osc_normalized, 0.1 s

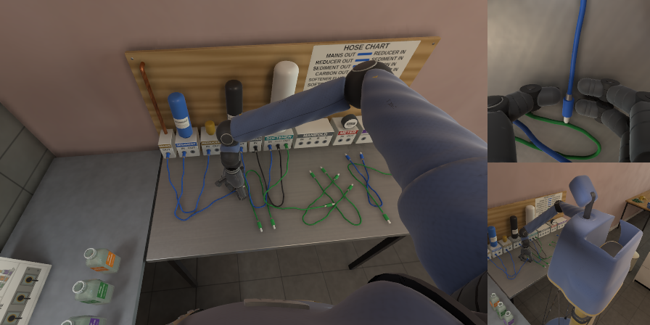R 668 -63 3, 2 -5 -100, 91 41 0, 19, tips 0 -21 159, 15 20 160, -15 20 160. Base. Head -9 51. Camera 134 -16 884, 62 -10 -78, -16 -99 0

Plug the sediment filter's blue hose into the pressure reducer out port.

[0.000, 0.000, 0.000, 0.000, 0.000, 0.000, 0.86, 0.000, 0.010, 0.000, 0.000, -0.017, -0.002, 0.000, -0.017, 0.000, 0.000, 0.000, 0.000, 0.000, 0.000]
